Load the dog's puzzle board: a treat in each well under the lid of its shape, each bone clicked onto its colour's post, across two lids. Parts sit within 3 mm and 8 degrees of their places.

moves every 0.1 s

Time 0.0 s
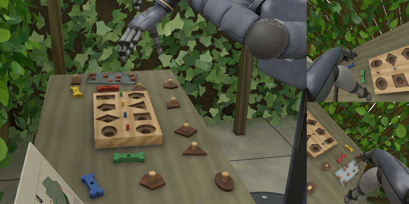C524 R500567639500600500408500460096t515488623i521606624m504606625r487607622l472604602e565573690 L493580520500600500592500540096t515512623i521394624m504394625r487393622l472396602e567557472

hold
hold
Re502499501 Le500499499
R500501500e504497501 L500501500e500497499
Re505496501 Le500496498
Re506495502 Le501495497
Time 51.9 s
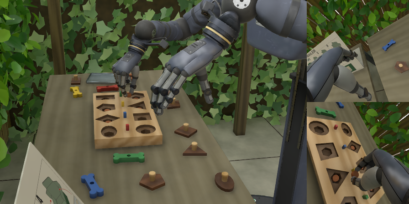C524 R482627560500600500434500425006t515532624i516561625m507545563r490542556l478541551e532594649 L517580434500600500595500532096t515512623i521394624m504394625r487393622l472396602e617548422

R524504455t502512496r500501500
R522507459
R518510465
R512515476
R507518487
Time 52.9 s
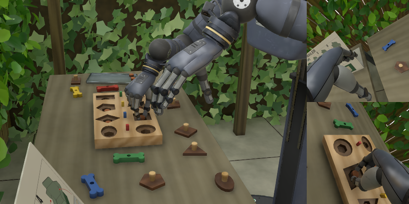C524 R493637538500600500434500425006t516533624i516562625m507545563r490543556l478541551e533605631 L517580434500600500595500532096t515512623i521394624m504394625r487393622l472396602e617548422

hold
Rt501508498i501491498
Rt500503499i500497499
Rt500499500i500501500
Rt500498500i500502500
Rt500497500i500503500
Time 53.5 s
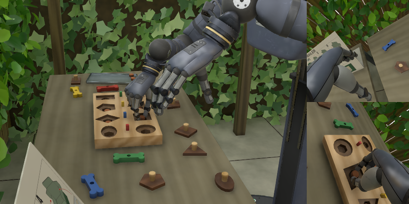C524 R493637538500600500434500425009t516531624i515564625m507545563r490543556l478541551e533605631 L517580434500600500595500532096t515512623i521394624m504394625r487393622l472396602e617548422

hold
Rt500498500m500500501
Rt500498500m500499505r500500503l500499501
Ri500501500m500498507r500499504l501498505
Rm500499507r500498507l501499504
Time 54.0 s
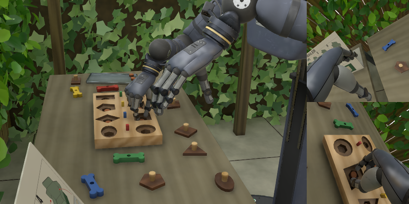C524 R493637538500600500434500425012t516528624i515566625m507543567r490543558l478540552e533605631 L517580434500600500595500532096t515512623i521394624m504394625r487393622l472396602e617548422

Rl501499506
Rm499501504r500500503
Rr500500502l500499504
R500499500499500501500m500500502r500500502l500500502
R498497498495500505500m500500502
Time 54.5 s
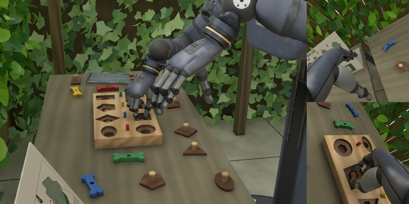C524 R493637538499600499434499425013t516527624i515567625m506543573r490541564l478539559e533606632 L517580434500600500595500532096t515512623i521394624m504394625r487393622l472396602e617548422

R497495497490500509500t500496500i500503500m500500501r500499501
R496495497487500511500r500499501
R496497497486500512500
R497499496486500512500
R497501496487500511500
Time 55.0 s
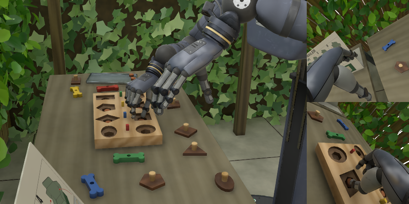C524 R490635535480595477437470429018t515524624i516570625m506543574r490540566l478539559e542609638 L517580434500600500595500532096t515512623i521394624m504394625r487393622l472396602e617548422

R499504498492500507500
R500505499
R501503501
R502503502
R503502503t499497501
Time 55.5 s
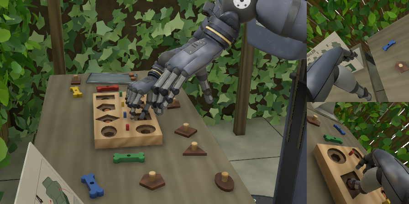C524 R490636534474592471439461431015t516526624i516570625m506543574r490540566l478539559e547610640 L517580434500600500595500532096t515512623i521394624m504394625r487393622l472396602e617548422

R504501503501500499500
R502499501504500497500t499495501
R500497500507500494500
R502494503510500491500t500496501
R505491507512500489500t501500500
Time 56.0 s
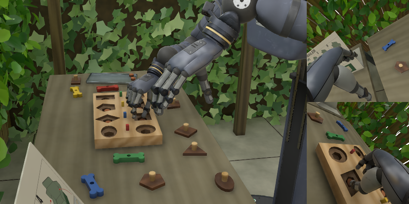C524 R491635536482596479436472428020t514522625i516570625m506543574r490540566l478539559e542608639 L517580434500600500595500532096t515512623i521394624m504394625r487393622l472396602e617548422

R505493506509500493500
hold
Rt500501500
hold
R500499501
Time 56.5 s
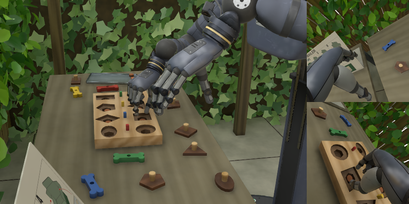C524 R493633538488598487435482426019t515523625i516570625m506543574r490540566l478539559e538607637 L517580434500600500595500532096t515512623i521394624m504394625r487393622l472396602e617548422

R500493504500501499500
R499488510500503499500t500502500i500499500
R497487522500508499500t500501500e501492516
R496490534500512498500
R494493544501513498500
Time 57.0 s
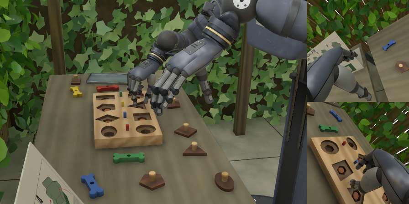C524 R491628549489599488425484436017t515524625i516569625m506543574r490540566l478539559e539604644 L517580434500600500595500532096t515512623i521394624m504394625r487393622l472396602e617548422

R494496550501514498500
R494497552501514498500
R494498552501514497500
R493499551501514497500
R493500551501514498500
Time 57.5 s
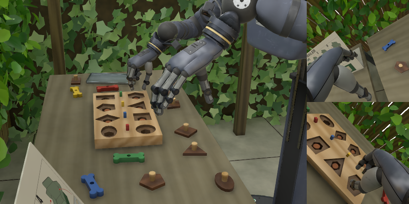C524 R488627578491599492410488458017t515524625i516569625m506543574r490540566l478539559e547593663 L517580434500600500595500532096t515512623i521394624m504394625r487393622l472396602e617548422

R493500551501514498500
R494500552501514498500
R494500552501515497500
R494500551502515497500
R493501551502514498500
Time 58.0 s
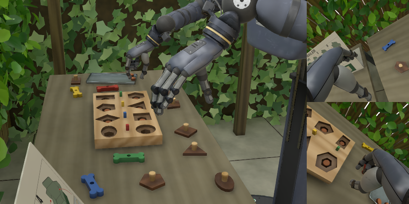C524 R485627603493600495402493481017t515524625i516569625m506543574r490540566l478539559e556576679 L517580434500600500595500532096t515512623i521394624m504394625r487393622l472396602e617548422

R493501552501514498500
R494502552501514498500
R494502551501514498500
R494504548502514497500
R495506542502514497500e513503501
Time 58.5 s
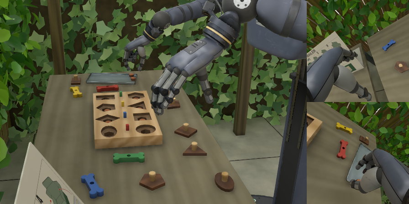C524 R482628633497600498400497509017t515524625i516569625m506543574r490540566l478539559e569571684 L517580434500600500595500532096t515512623i521394624m504394625r487393622l472396602e617548422

R496508533501514498500e507503500
R496509525501514498500
R498509516501511499500
R499508508501507499500
R500505503
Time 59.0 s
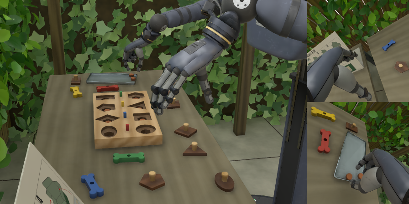C524 R481633643500600500404500528017t515524625i516569625m506543574r490540566l478539559e571574683 L517580434500600500595500532096t515512623i521394624m504394625r487393622l472396602e617548422

hold
hold
R500500500
R500502500
R499510500
R498519500
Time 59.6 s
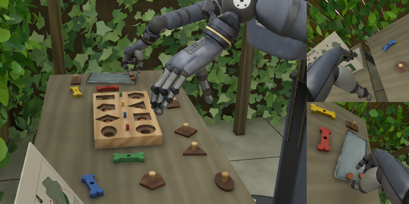C524 R481636643500600500404500528017t515524625i516569625m506543574r490540566l478539559e570574683 L517580434500600500595500532096t515512623i521394624m504394625r487393622l472396602e617548422

R498518500
R499513500
R496506501
R492501503
R490500503
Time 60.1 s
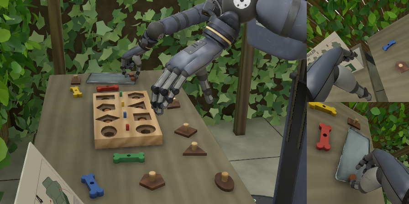C524 R478641644500600500404500528017t515524625i516569625m506543574r490540566l478539559e568576682 L517580434500600500595500532096t515512623i521394624m504394625r487393622l472396602e617548422

R490500503
R489500503e490495500
R491500502
R497499501
R503499499
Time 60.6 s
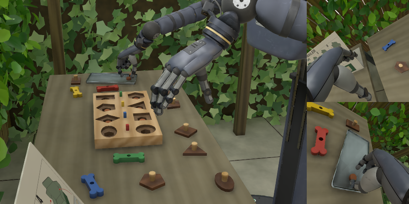C524 R474641645500600500404500528017t515524625i516569625m506543574r490540566l478539559e564575682 L517580434500600500595500532096t515512623i521394624m504394625r487393622l472396602e617548422

R504499499
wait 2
R500500500
hold
R501503500
R501505499t500505500i500496500
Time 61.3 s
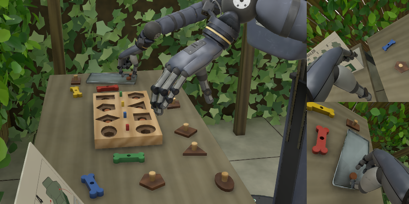C524 R475641645500600500404500528017t515524625i516569625m506543574r490540566l478539559e565575682 L517580434500600500595500532096t515512623i521394624m504394625r487393622l472396602e617548422

R501505499i500495500
R500503500t500506500
R500502500t500505500i500495500
Rt500505500i500495500
Rt500505500i500497500
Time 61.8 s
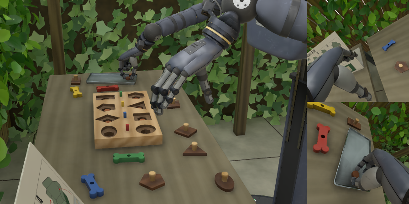C524 R475643644500600500404500528008t515531625i516564626m506543574r490540566l478539559e565576681 L517580434500600500595500532096t515512623i521394624m504394625r487393622l472396602e617548422

Rt500504499i500496499
R501499500t501508497i501492497m500500498r500500498l501500498
R500492500t501511496i502488496m500500497r500500497
R500483497500498500500m500500497l501501497
R499475487500493500500t501512497i502489497m500500497r500500497
